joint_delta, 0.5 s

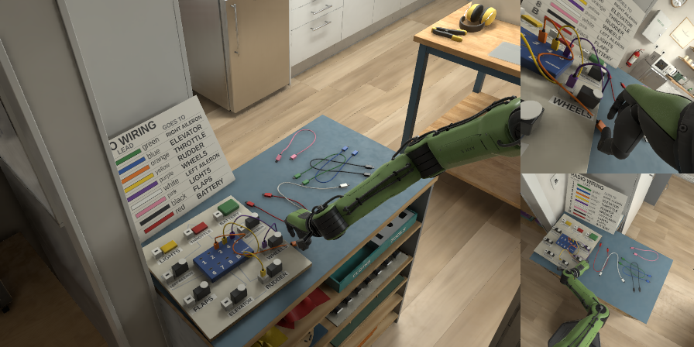R joints -13 44 81 -75 102, 305 -580 895, -1 -11 -99, -8 -99 11, 8, tips 17 30 106, 18 63 108, 7 43 74, -10 40 66. Torso joints 893. Base. Camera 863 137 1941, -40 -64 -66, -83 56 -4

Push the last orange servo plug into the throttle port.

R523482451536484501t500499499i500500500m500500501r500500500 B500500500
